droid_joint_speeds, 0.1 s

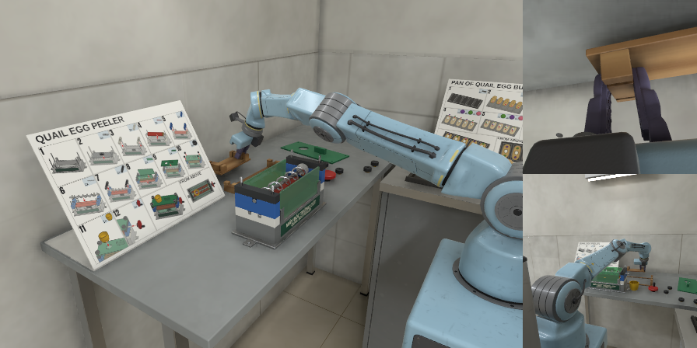R joints 6 75 -44 33 38 69 126, 833 -200 59, 43 0 -90, -2 100 -1, 19. Torso joints 585. Base. Camera 109 755 474, 52 -77 -38, -83 -56 0

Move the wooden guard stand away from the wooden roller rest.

[0.03, 0.10, 0.07, 0.00, 0.04, -0.12, -0.09, 1.00, 0.000, 0.000, 0.000, 0.00]
